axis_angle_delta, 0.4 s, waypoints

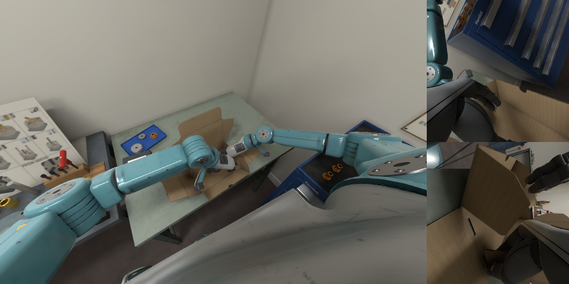R 450 -269 20, 60 6 -80, -10 99 0, 0, tips 13 38 123, 18 50 124, 3 50 125. L 342 -169 95, 27 6 -96, 24 96 13, 66, tips 15 -6 124, 21 -87 125, 4 -88 125. Base. Head -26 52. Camera 116 -32 615, 55 -27 -79, -43 -90 0

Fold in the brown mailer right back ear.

right position: -0.1 0.0 -0.4; rotation: -0.09 0.99 0.09 0.5; gripper: 0.0; thumb: 0.8 2.4 -1.0; index: 0.2 -1.4 -0.7; middle: 0.1 -0.8 -0.4
left position: -4.5 -3.4 -0.1; rotation: 0.22 -0.45 -0.86 31.4; gripper: 6.3; thumb: 0.0 -0.2 0.1; index: 0.0 0.1 0.0; middle: 0.0 0.3 0.0
base: 0.0 0.0 0.0
